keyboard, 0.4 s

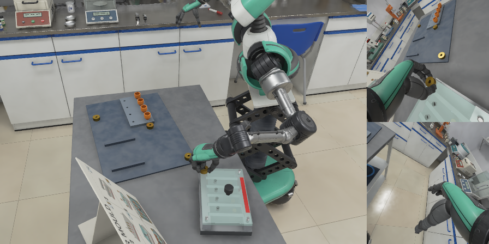R 47 637 1674, 0 100 0, -100 0 2, 96, tips 15 -12 123, 21 106 124, 4 106 125, -13 107 122, -28 104 102. L 90 773 742, -1 100 0, 85 0 -52, 17, tips 23 -32 123, 25 -67 126, 4 -62 124, -10 -41 58, -20 -35 59. Base. Camera 844, 2 61 79, 100 -3 0

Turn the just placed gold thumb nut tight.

L> s1 e17 x16
